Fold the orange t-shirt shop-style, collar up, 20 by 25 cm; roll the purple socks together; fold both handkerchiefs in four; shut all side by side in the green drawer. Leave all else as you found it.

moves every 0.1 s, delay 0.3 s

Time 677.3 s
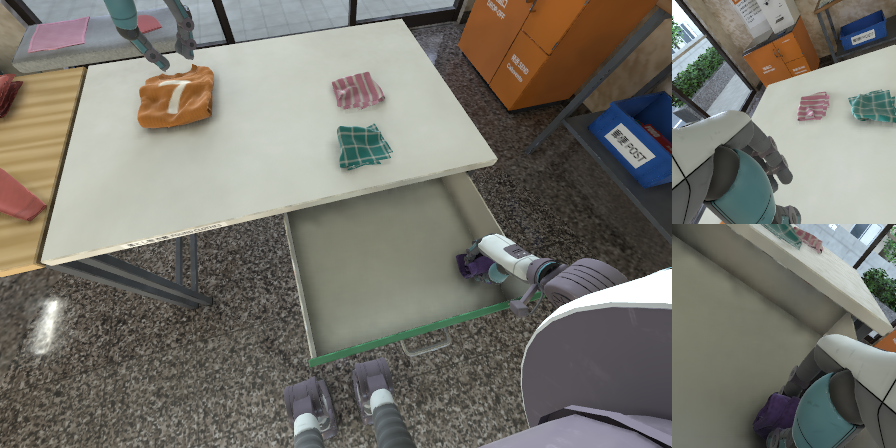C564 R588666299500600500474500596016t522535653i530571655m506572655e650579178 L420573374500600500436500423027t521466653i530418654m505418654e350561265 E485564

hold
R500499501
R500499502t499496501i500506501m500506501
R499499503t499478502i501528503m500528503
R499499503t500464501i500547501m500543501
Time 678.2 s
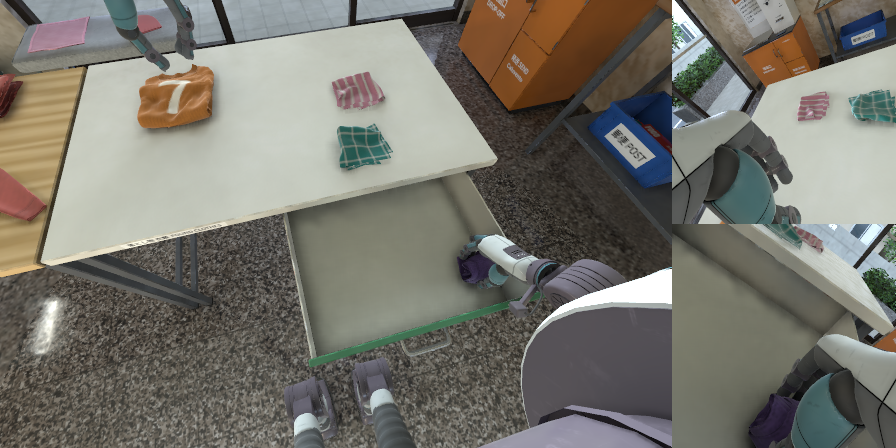C564 R588666299500600500474500596077t521508656i530606658m506606657e649579178 L420573374500600500436500423027t521466653i530418654m505418654e350561265 E485564

R499499503i500502499
R499499503
R500500502
R500499503
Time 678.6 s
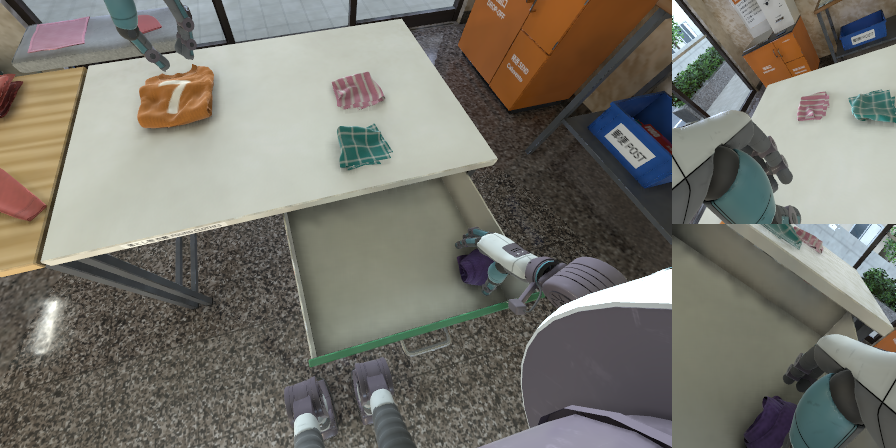C564 R588666300500600500474500596111t521492653i530623655m506624654e650580179 L420573374500600500436500423027t521466653i530418654m505418654e350561265 E485564

R499499503
R499499503
R499499503
R499499503
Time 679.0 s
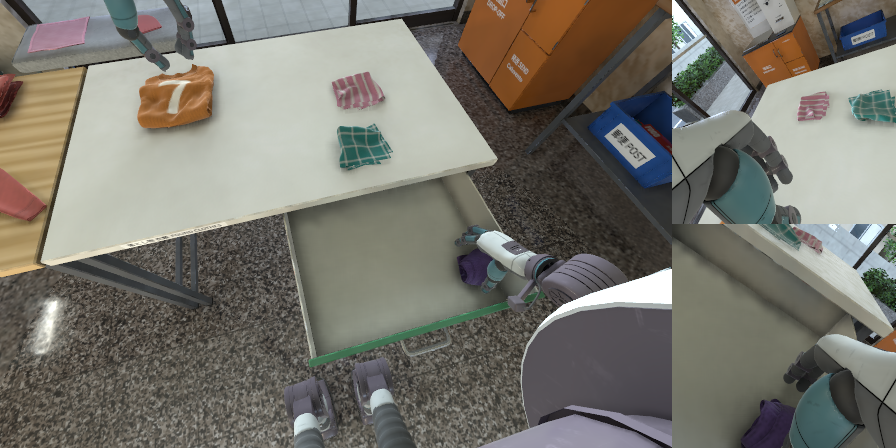C564 R588666301500600500474500596112t521492653i530624654m506624654e650580180 L420573374500600500436500423027t521466653i530418654m505418654e350561265 E485564

hold
R499500502
R499500503
R500500503
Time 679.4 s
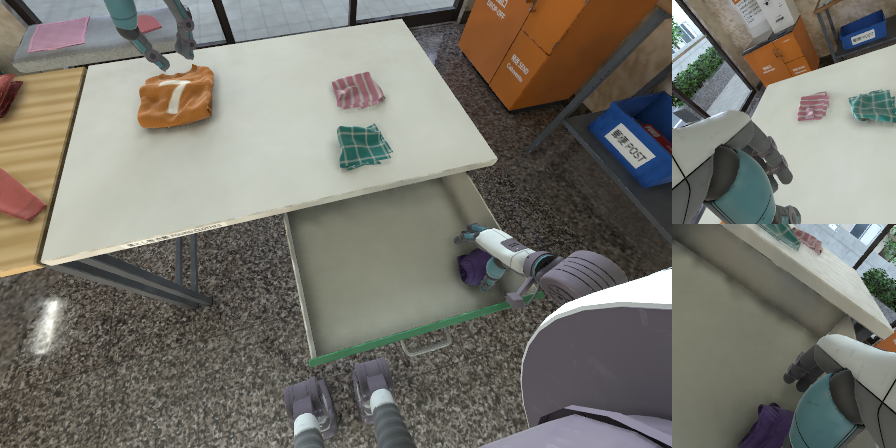C564 R587665302500600500474500596112t521492653i530624654m506624654e650581182 L420573374500600500436500423027t521466653i530418654m505418654e350561265 E485564

R500500503
R499500503
R499500502
R499500502
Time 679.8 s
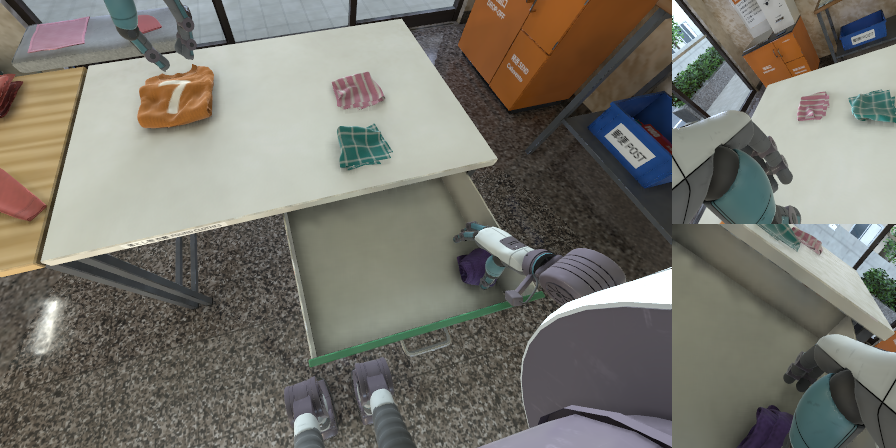C564 R587665303500600500474500596112t521492653i530624654m506624654e651582183 L420573374500600500436500423027t521466653i530418654m505418654e350561265 E485564

R499500503
R499500503
R499500503
R499500503
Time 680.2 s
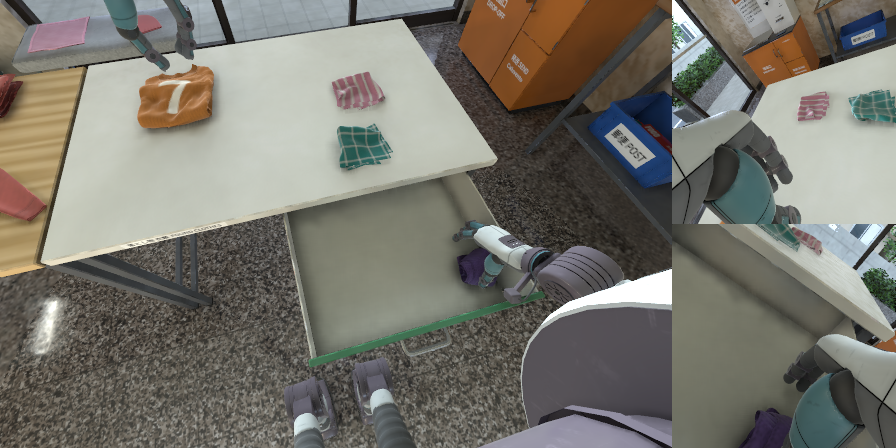C564 R587665305500600500474500596112t521492653i530624654m506624654e651582184 L420573374500600500436500423027t521466653i530418654m505418654e350561265 E485564

R500500503
R500500502
R499500502
R499500503
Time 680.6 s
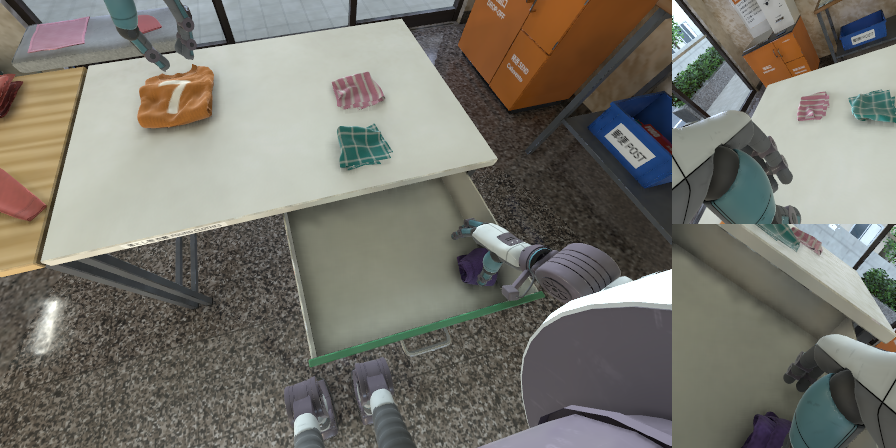C564 R586665306500600500474500596112t521492653i530624654m506624654e651584185 L420573374500600500436500423027t521466653i530418654m505418654e350561265 E485564

R499499503
R499499503
hold
hold
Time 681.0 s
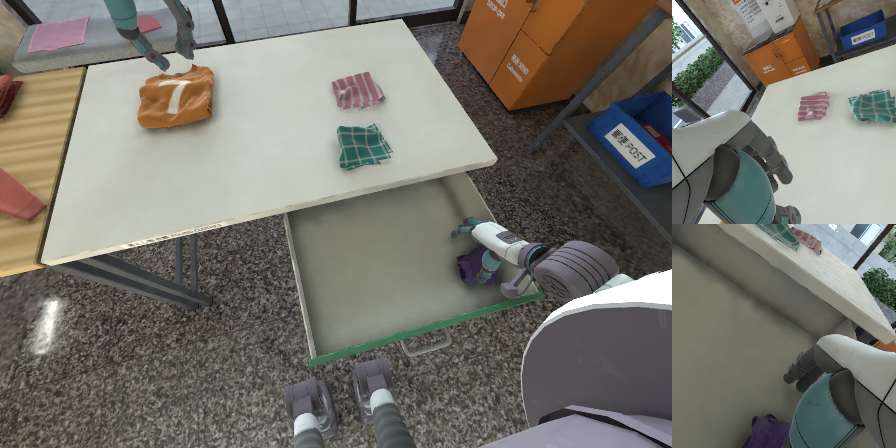C564 R586665307500600500474500596112t521492653i530624654m506624654e651584186 L420573374500600500436500423027t521466653i530418654m505418654e350561265 E485564

hold
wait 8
R501492499502499500500
R501484498504497501500
R501481497504497501500
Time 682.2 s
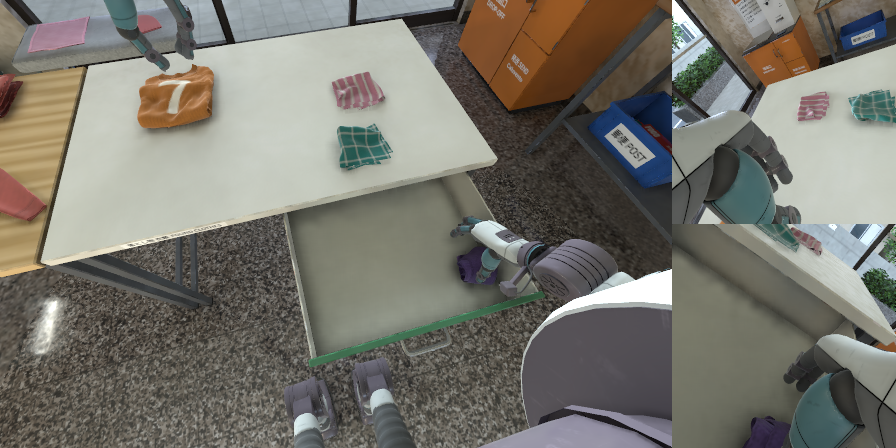C564 R586665307500600500474500596112t521492653i530624654m506624654e651585187 L420573374500600500436500423027t521466653i530418654m505418654e350561265 E485564

R501481497504497501500
R500481498504497502500
R500482498504497501500
R501489499503498501500
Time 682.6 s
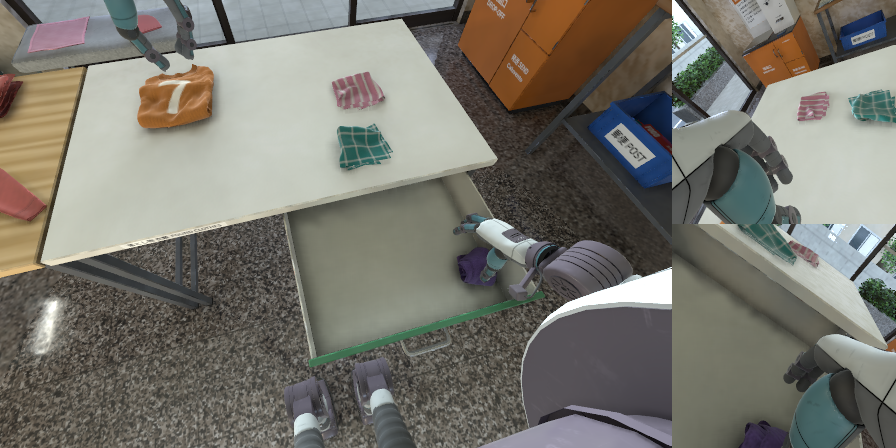C564 R586660307499600504471496595112t521492653i530624654m506624654e652580184 L420573374500600500436500423027t521466653i530418654m505418654e350561265 E485564

hold
hold
hold
R499499501t500499500i500499500m500499500
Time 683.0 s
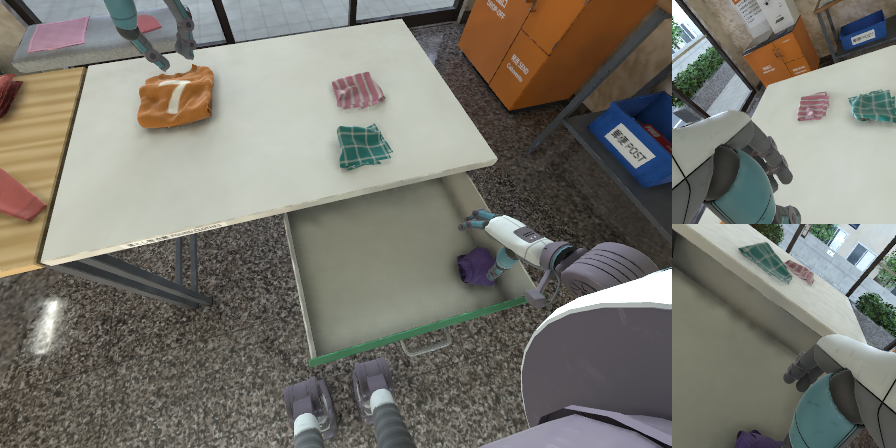C564 R586653306497599510467490594112t521492653i530624654m506624654e653574181 L420573374500600500436500423027t521466653i530418654m505418654e350561265 E485564

R498493507501499500500t500503500i500495500m500496500e506496510
R496486515502497501500t500506500i500492500m500493500e512492518
R494480523503495502500t500510500i500490500m500490500
R494476529504494502500t500508499i500490500m500489500
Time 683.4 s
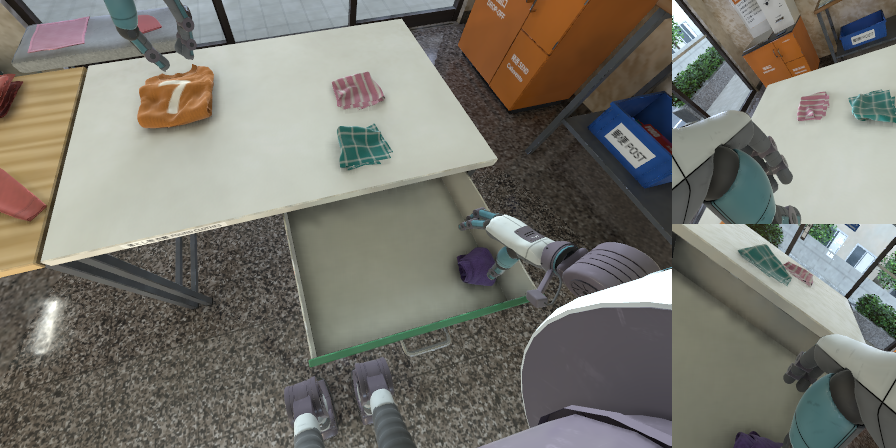C564 R586652307496599510467489594112t521491653i530623654m506624654e653574181 L420573374500600500436500423027t521466653i530418654m505418654e350561265 E485564

R493472532505494502500t500506499i500490500m500489500
R492470533505494502500t500507499i500489500m500489500
R490471533505494502500t500509500i500489500m500489500
R487473534505494502500t500511500i500489500m500489500
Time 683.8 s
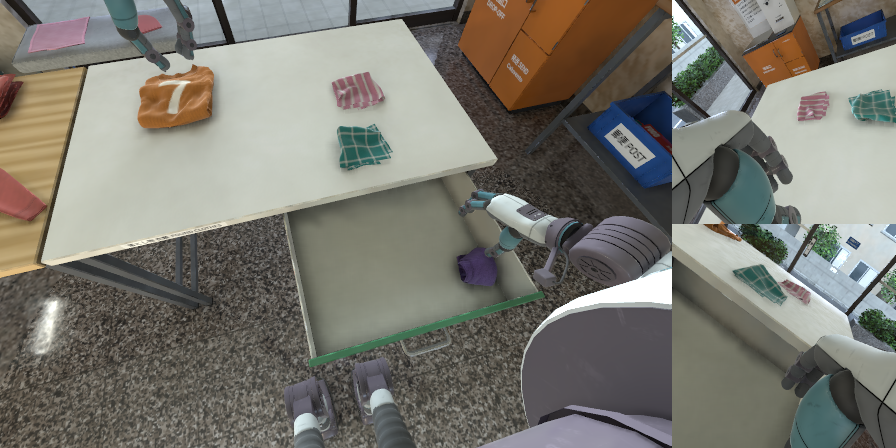C564 R583643318493599514460484590089t521501653i530611654m506612654e659570192 L420574374500600500436500423027t521466653i530418654m505418654e350561265 E485564

R483476535t500511500i500495500m500494500
R479480535501498500500t500511500i500495500m500495500e508501551
R474484535500500500500t500501500i500498500m500499500e507499558
R471487534498501499500t501510499i500490499m500494499
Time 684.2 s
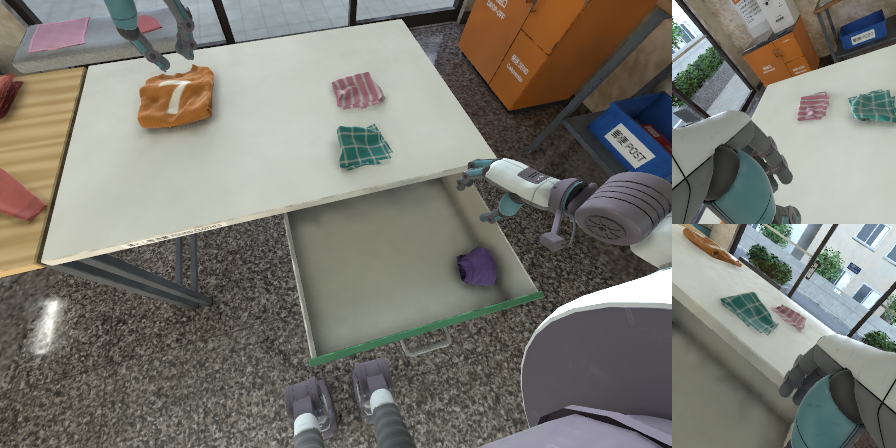C564 R578631332489597520453477585065t521512653i530597655m506598654e666566208 L420574374500600500436500423027t521466653i530418654m505418654e350561265 E485564

R469488533497502499500t500501500i500498500m500498500
R469488532498502499500t500504500
R475491526499502499500t500507500i500497500m500498500
R482493520499501499500t500501500i500501500m500500501
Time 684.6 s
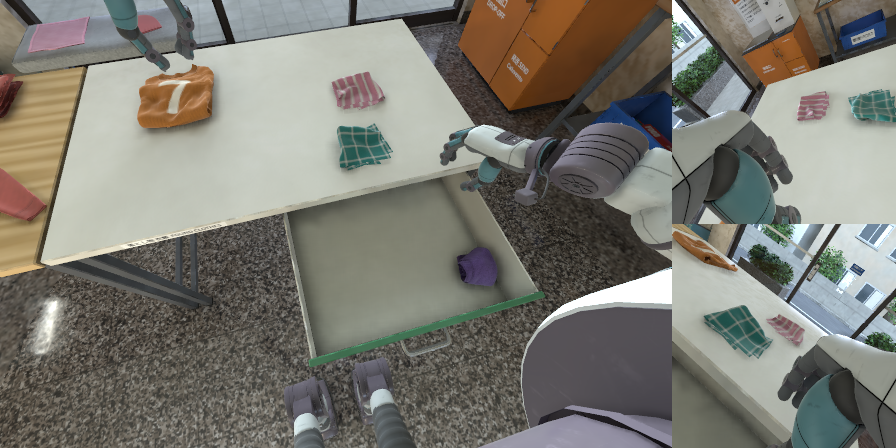C564 R567624347490598518453479586050t522521653i530591654m506593654e669564233 L420573374500600500436500423027t521466653i530418654m505418654e350561265 E485564

R485495516499501500500
R486494515499501500500m500501500
R484494516499502499500e483433555
R481495518498502499500i500501500e476443554
